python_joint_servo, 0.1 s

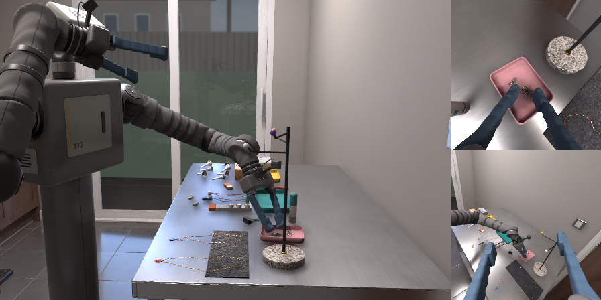R joints 74 40 -15 144 -119 96 -15, 348 -58 493, 46 84 -29, 85 -33 40, 124. L joints 47 52 -56 111 -150 76 4, 594 211 32, 51 -26 -82, -45 -89 0, 30. Camera 936 -900 492, -41 89 -20, 91 41 1
right.servo_j([1.298, 0.701, -0.263, 2.510, -2.080, 1.674, -0.269])
right.gripper.move(0.124)
left.servo_j([0.817, 0.904, -0.979, 1.942, -2.621, 1.329, 0.075])
left.gripper.move(0.030)

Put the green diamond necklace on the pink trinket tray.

left.servo_j([0.820, 0.912, -0.976, 1.952, -2.617, 1.335, 0.075])
